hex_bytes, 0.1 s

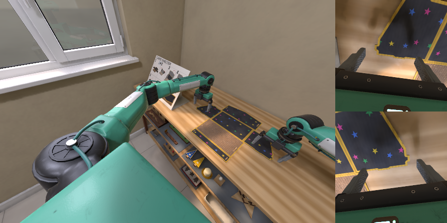R 498 527 281, -4 100 4, 60 6 -80, 110. L 243 521 623, 5 100 -5, 60 -7 -79, 110. Base. Camera 1342, 0 68 74, 100 0 0

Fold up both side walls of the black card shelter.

8167D78408008008000007F9837878800800800000800800800
